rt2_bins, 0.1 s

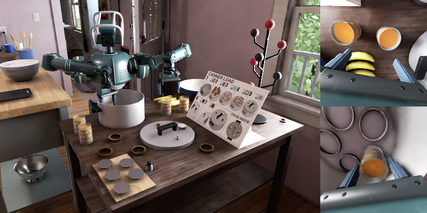R 405 -74 77, -1 0 -100, 49 -87 0, 72. L 401 300 127, 0 0 -100, 0 -100 0, 110. Base. Camera 1773 -188 638, -88 28 -39, 30 95 0

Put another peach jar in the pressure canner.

0 129 128 142 128 128 127 87 128 128 128 128 128 128 0 128 128 128
